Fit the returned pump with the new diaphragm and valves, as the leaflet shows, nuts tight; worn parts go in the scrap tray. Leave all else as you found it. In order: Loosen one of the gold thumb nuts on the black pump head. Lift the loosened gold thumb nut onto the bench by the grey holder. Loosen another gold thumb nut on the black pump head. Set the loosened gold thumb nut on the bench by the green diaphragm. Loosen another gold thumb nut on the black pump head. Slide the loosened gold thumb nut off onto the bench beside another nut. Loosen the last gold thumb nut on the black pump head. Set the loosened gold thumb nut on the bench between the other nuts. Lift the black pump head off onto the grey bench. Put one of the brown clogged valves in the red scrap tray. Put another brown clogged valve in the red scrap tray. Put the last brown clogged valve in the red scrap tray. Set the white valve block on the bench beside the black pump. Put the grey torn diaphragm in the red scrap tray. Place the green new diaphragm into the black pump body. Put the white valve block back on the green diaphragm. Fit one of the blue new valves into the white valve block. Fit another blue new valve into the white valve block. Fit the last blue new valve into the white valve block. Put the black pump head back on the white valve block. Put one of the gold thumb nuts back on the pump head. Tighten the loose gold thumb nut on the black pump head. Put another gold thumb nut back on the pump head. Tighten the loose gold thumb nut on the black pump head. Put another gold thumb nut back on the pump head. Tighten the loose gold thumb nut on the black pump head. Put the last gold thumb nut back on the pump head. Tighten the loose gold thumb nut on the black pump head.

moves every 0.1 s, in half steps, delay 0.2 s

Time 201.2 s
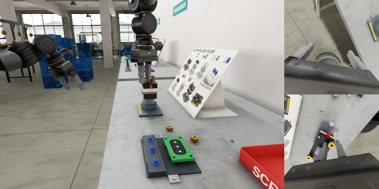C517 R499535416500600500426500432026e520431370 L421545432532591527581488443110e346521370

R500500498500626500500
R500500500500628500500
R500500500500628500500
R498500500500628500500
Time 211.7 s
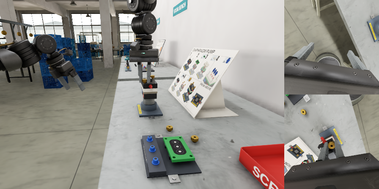C517 R499535416500600500400500506020e519427371 L421545432532591527581488443110e346521370

R500498500500374500500e500500498 Le502504502
R500498500500372500500e502500500
R500498500500374500500e500496502
R500498500500372500500
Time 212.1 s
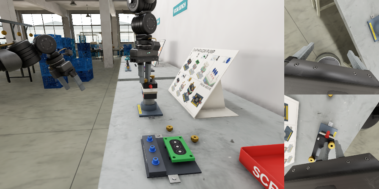C517 R499535416500600500433500425020e519427371 L421545432532591527581488443110e346521370

R500498500500380500510
R500498500500422500506
R500498500500468500500
hold
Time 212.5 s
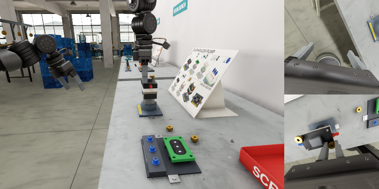C517 R499535416500600500515500401026e517424372 L421545432532591527581488443110e346521370

R500500498500508500500
R500500500500550500500
R500500500500596500500
R500500500500624500500
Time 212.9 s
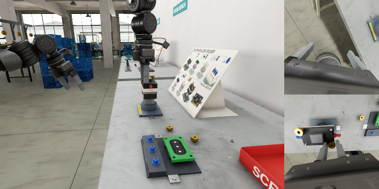C517 R499534416500600500527500404026e517423373 L421545432532591527581488443110e346521370

R500502498500628500500
R500500500500628500500
R500500500500626500500
R500500500500628500500
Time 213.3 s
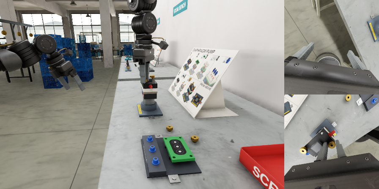C517 R499534416500600500453500412026e520429370 L421545432532591527581488443110e346521370

R500500500500626500500
R500500500500626500500
R500500500500626500500e503524493
R500500500500626500500
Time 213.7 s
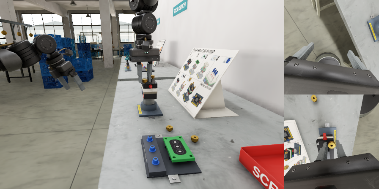C517 R499534416500600500402500482026e522436367 L421545432532591527581488443110e346521370

R500500500500626500500
R500502498500628500500e500514498
R500500500500628500500
R498500500500626500500e497498506
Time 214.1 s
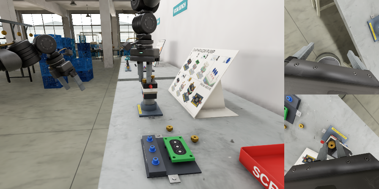C517 R499534416500600500424500565026e523441366 L421545432532591527581488443110e346521370

R498500500498628500500e498496502
R500498500500628500500e500496502
R500500500500628500500e500498500
R500500500500628500500e500500498
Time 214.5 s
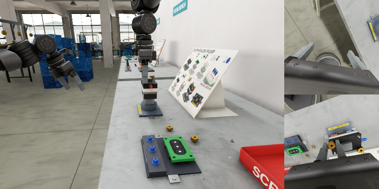C517 R499534416500600500504500600026e523441366 L421545432532591527581488443110e346521370

R500500500500626500500e497500504
R500500498500626500500e500502500
R500500500500626500500e500498500
R500500500500628500500e500504498
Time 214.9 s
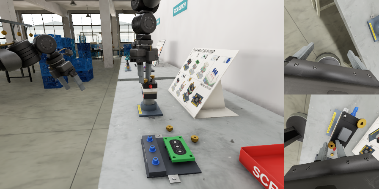C517 R499534416500600500581500559026e523442366 L421545432532591527581488443110e346521370

R500500500500626500500e500500500
R500500500500628502500
R500500500500620502474
R500500498500578500500
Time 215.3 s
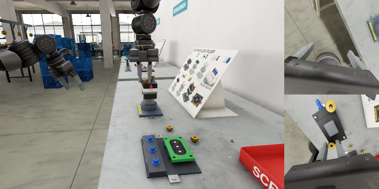C517 R499535416500600500597500474026e523442366 L421545432532591527581488443110e346521370

hold
hold
hold
R500500500500500500500
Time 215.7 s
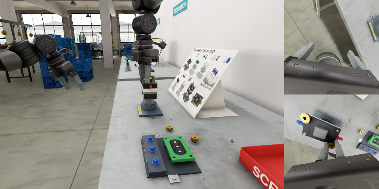C517 R499535416500600500567500426020e523445365 L421545432532591527581488443110e346521370

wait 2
R498500500500450500500e499482506
R498498500500400500500
R500498500500374500500
R500498498500374500500e499470508
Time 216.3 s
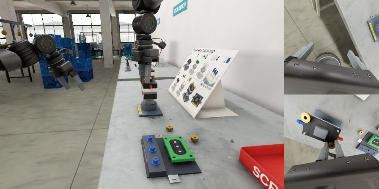C517 R499534416500600500575500433020e523444365 L421545432532591527581488443110e346521370

R500498498500372500500
R500498498500374500500
R500498498500372500500e491466515
R500498498500372500500
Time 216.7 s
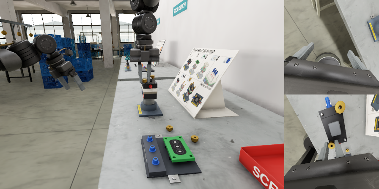C517 R499534416500600500599500516020e523438367 L421545432532591527581488443110e346521370

R500498500500372498500
R500498500500374498500
R502498500500372500500e487466514
R502498500500372500500
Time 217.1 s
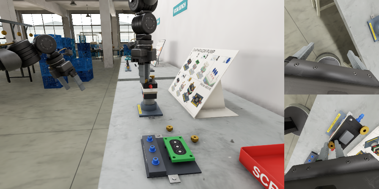C517 R499534416500600500549500587020e521432369 L421545432532591527581488443110e346520370

R502498500500374500500e495482505 Le502502500
R502498500500372500500e500498500
R502498500502372500500e505500497
R502498500502374500500e502496498
